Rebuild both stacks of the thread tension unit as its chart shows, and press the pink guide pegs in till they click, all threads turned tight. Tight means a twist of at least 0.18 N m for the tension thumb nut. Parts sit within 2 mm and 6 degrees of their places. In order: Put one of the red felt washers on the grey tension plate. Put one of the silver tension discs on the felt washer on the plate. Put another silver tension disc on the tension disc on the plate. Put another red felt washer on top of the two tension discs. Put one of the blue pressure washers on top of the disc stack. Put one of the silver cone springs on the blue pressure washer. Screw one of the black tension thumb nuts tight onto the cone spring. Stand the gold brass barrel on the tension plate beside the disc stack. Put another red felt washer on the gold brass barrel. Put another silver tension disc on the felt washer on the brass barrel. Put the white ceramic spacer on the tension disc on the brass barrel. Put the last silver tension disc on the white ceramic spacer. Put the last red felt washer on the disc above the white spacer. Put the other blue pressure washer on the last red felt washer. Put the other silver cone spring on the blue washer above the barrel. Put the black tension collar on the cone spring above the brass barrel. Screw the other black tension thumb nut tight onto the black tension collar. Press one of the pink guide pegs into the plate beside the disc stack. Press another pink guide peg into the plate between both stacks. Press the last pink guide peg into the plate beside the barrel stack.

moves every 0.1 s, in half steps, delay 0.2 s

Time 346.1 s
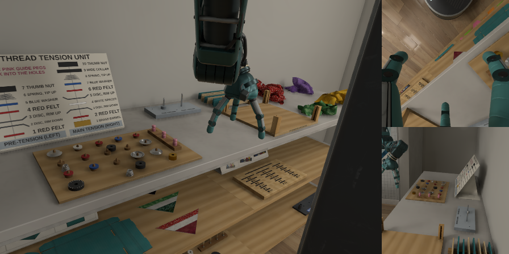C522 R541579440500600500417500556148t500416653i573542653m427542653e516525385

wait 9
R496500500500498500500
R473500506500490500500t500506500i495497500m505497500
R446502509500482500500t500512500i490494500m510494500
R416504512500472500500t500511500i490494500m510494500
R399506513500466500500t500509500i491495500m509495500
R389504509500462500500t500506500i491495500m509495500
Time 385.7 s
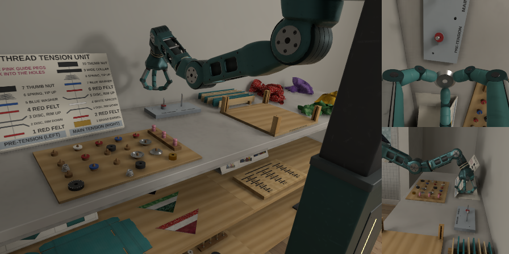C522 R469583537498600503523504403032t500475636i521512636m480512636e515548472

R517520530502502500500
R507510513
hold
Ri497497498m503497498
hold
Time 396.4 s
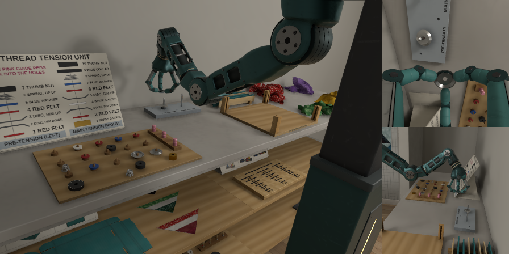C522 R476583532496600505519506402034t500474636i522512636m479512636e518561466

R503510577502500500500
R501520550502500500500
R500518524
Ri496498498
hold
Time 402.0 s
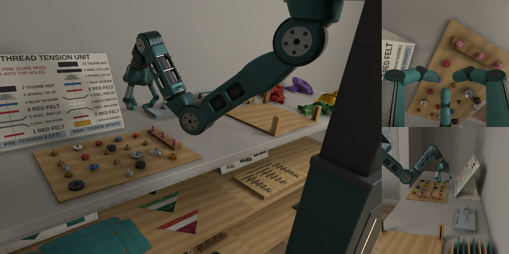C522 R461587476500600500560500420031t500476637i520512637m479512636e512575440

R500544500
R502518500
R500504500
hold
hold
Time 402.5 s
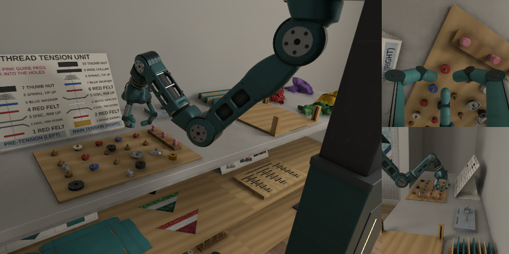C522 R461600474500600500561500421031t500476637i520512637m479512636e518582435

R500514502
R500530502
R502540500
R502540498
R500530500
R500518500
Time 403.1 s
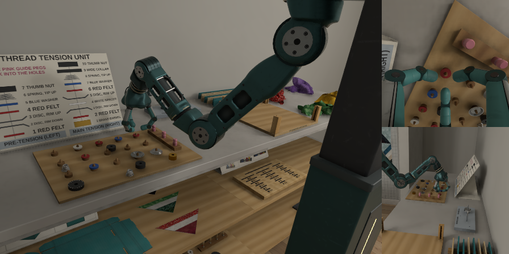C522 R461605474500600500561500421031t500476637i520512637m479512636e520584434

R500508500
hold
hold
R500500500t500503500i497499500m502499500
Rt500505500i496497500m504498500
Rt500505500
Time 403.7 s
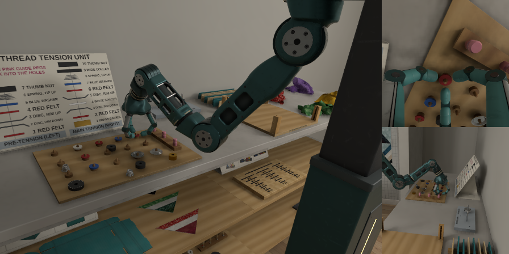C522 R461610474500600500561500421031t500476637i520512637m479512636e522585433

Rt500504500i495497500m504498500
Rt500504500i496497500m504498500
Rt500504500i495497500m504498500
Rt500499499i499499499m500500499
Rt500501498i496498497m503498497
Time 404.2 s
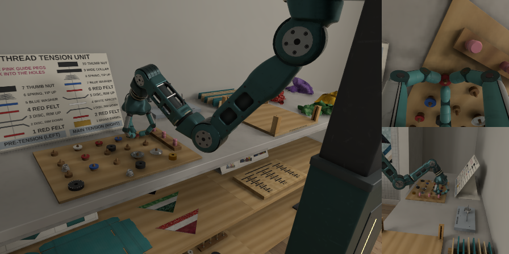C522 R461610474500600500561500421019t500482637i515508637m484509636e522585433

Rt500502497i495497496m505497496
hold
hold
R500490500
R500476500
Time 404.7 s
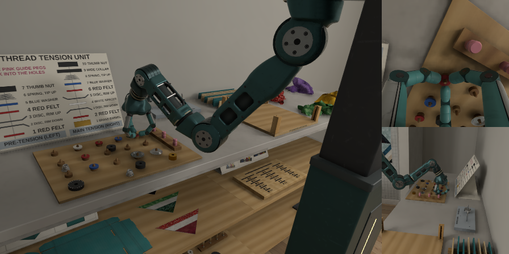C522 R461610474500600500561500421018t500482636i514508637m484509636e522585433

R498460500
R500446500
R500422500
R501404506
R505410529500506500500i495497496
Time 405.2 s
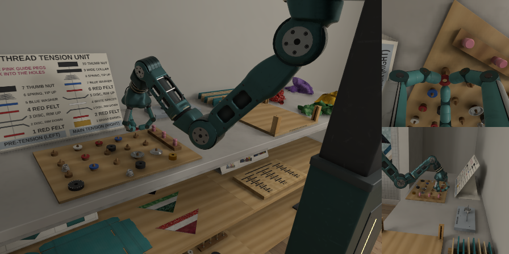C522 R461602474499600500561500421018t500482636i514508637m484509636e519583435

R513430556500512500500
R518460582500518500500
R522486599500520500500
R524500605502522500500
R524500605502522500500
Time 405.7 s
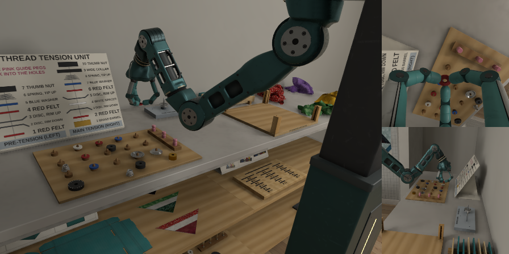C522 R463583485499600500555501416018t500482636i514508636m484509636e512572445

R522500605502520502500
R522500605504518502500
R524500605504518502500
R524500605504518502500
R522500605504516502500
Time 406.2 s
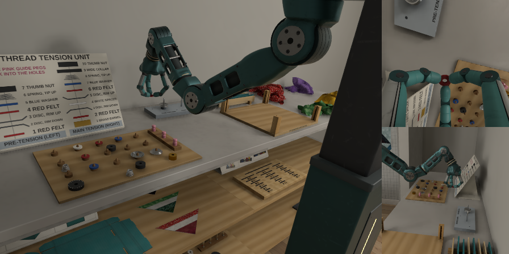C522 R468583510499600501539501408018t500482636i514508636m484509636e515564459

R522500605504516502500
R522498605504516502500
R520500598504514502500t500503499m505496496
R515512576504510502500
R509520547
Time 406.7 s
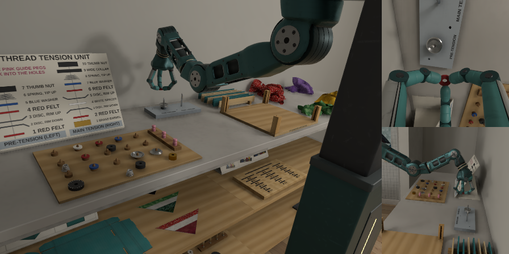C522 R475583538498600502524503403018t500482636i514508636m484509636e517550473

R502516522502502500500
hold
hold
R498502498502500500500
hold
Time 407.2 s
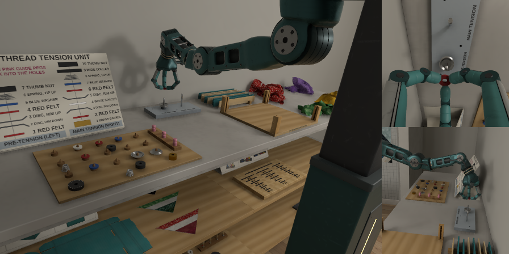C522 R478585553498600503518504402018t500482636i514508636m484509636e519539479

hold
R502510500
R504522500498500500500
R502530500
R500528500
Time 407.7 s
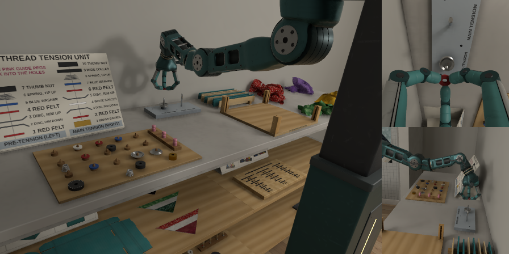C522 R478586552498600504518505402018t500482636i514508636m484509636e519541479

R500530500
R500530500
R500526500m505496496
R500522500m505496496
R500522500m505495496
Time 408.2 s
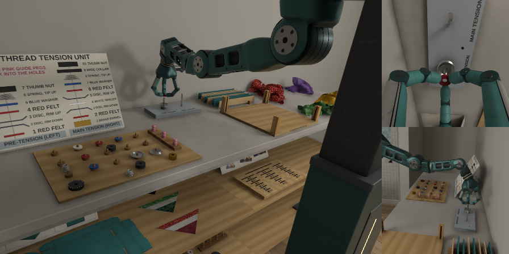C522 R478594552498600503518504402018t500482636i514508636m484509636e519542478

R500526498m505495496
R500526500m505495496
R500524500m505495496
R500516500500500500500m505495496
R500510500m505495496
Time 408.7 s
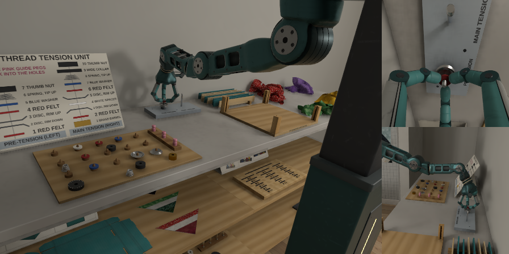C522 R478601552498600503518504402018t500482637i514508636m484509636e519542478

Rm505495496
Rm505495496
Rm505495496
Rm505495496
Rt500502499i496498498m504496498
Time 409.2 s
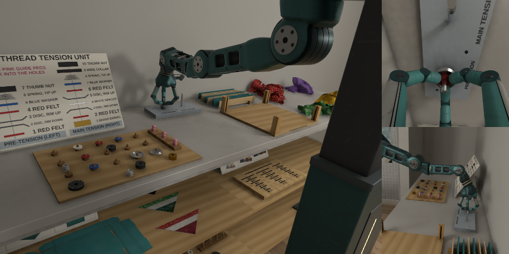C522 R478603552498600503518504402018t500482637i514508636m484509636e519542478

Rt500501499i499499499m501499499
Rt500499500i501500500m499500500
Rt500498500i501501500m499501500
Rt500497500i502501500m498501500
Rt500497500i503502500m497502500
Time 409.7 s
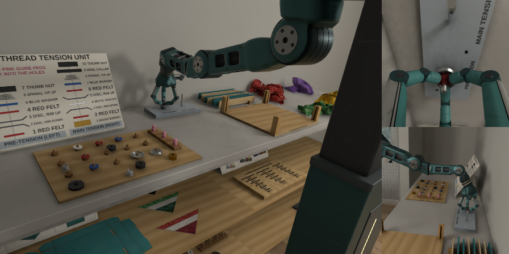C522 R478603552498600503518504402019t500482636i514508636m484509636e519542478

Rt500496500i507504500m495503500
Ri507504501
Ri506504501
Ri503501501m500500501
R500496500
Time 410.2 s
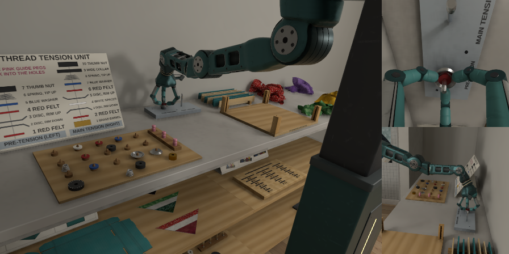C522 R478603552498600503518503402029t500477637i520511636m480512636e519542478

R500474500
R500448500i499500500
R498420496
R495408485t500499500m499500500
R484426454498496498500
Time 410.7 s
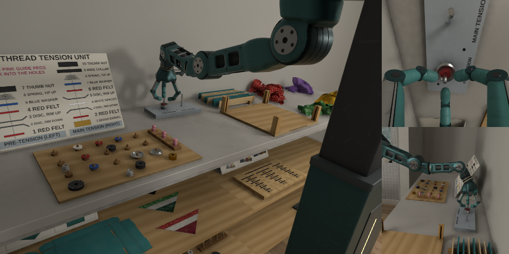C522 R478596552498600503518504402032t500476637i522513637m479512637e519542478

R473460423498494498500
R467486404498494498500
R464496398498492500500
R464500398496492500500
R466502398496492498500
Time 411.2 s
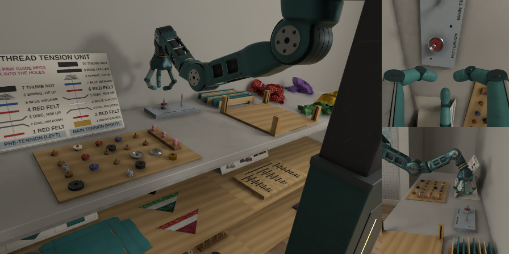C522 R472582536498600503522504403032t500475637i521512636m479512637e516551471

R466502398496490498500
R464502398498490498500
R464502400498490498500
R464502398498488498500
R466502398498486500500
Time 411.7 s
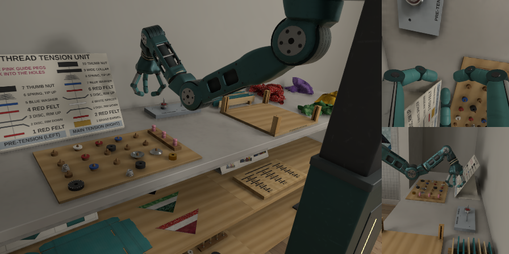C522 R463582508499600502530502405032t500475637i521512636m479512637e511562457

R466500400498486500500
R466500400496488498500
R464500400498486498500
R464506400498484498500
R467516406498486498500
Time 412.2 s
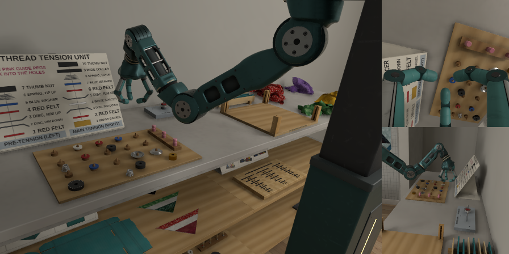C522 R454582482499600501541501409032t500475637i521512636m479512637e506568443

R477548431498490500500
R488578463
R495578487
R498560498
R500532500
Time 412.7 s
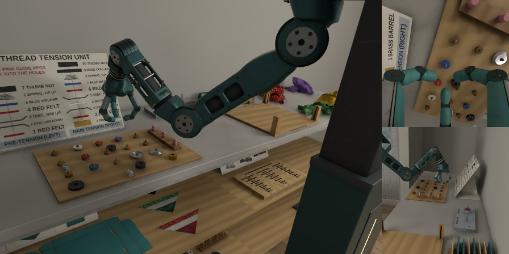C522 R448592464500600500550500413032t500475637i521512636m479512637e506574431

hold
hold
hold
R502516502
R502532500
